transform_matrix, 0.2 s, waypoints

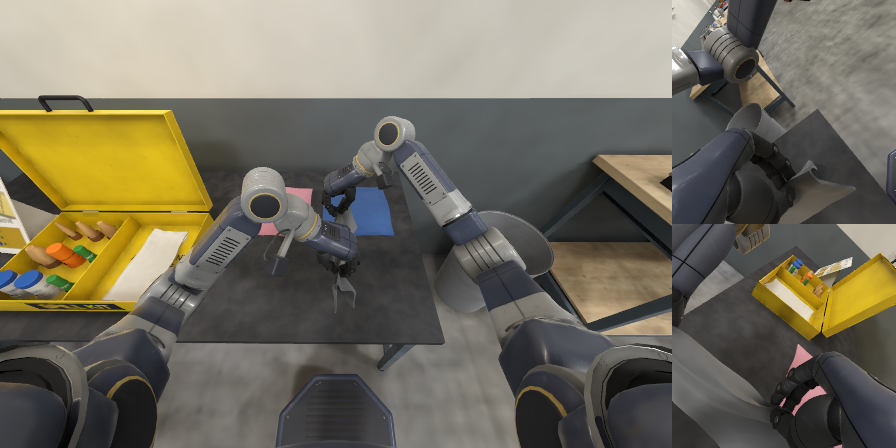R 530 -12 256, 0 -1 -100, 1 100 -1, 0, tips 18 43 122, 24 60 125, 7 56 124, -10 43 56, -22 41 51. L 349 -5 256, 0 1 -100, 1 100 1, 1, tips 15 -43 122, 23 -60 125, 7 -58 124, -10 -43 56, -22 -42 51. Base. Head 0 50. Camera 111 -5 698, 64 0 -77, 0 -100 0
right matrix: -1.000 0.010 -0.001 0.530 0.010 1.000 -0.006 -0.012 0.001 -0.006 -1.000 0.256; gripper: 0.000; thumb: 0.018 0.043 0.122; index: 0.024 0.060 0.125; middle: 0.007 0.056 0.124; ring: -0.010 0.043 0.056; little: -0.022 0.041 0.051
left matrix: -1.000 0.006 0.001 0.349 0.006 1.000 0.013 -0.005 0.000 0.013 -1.000 0.256; gripper: 0.001; thumb: 0.015 -0.043 0.122; index: 0.023 -0.060 0.125; middle: 0.007 -0.058 0.124; ring: -0.010 -0.043 0.056; little: -0.022 -0.042 0.051
base: 0.000 0.000 0.000
head: 0.001 0.872

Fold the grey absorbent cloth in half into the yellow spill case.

right matrix: -1.000 0.010 -0.001 0.531 0.010 1.000 -0.010 -0.009 0.001 -0.010 -1.000 0.255; thumb: 0.018 0.067 0.110; index: 0.021 0.044 0.119; middle: 0.005 0.043 0.117; little: -0.021 0.041 0.051
left matrix: -1.000 0.005 0.000 0.350 0.005 1.000 0.009 -0.003 0.000 0.009 -1.000 0.256; gripper: 0.000; thumb: 0.018 -0.065 0.111; index: 0.021 -0.046 0.119; middle: 0.005 -0.045 0.118; ring: -0.010 -0.044 0.056; little: -0.021 -0.042 0.051
base: 0.002 0.020 0.000
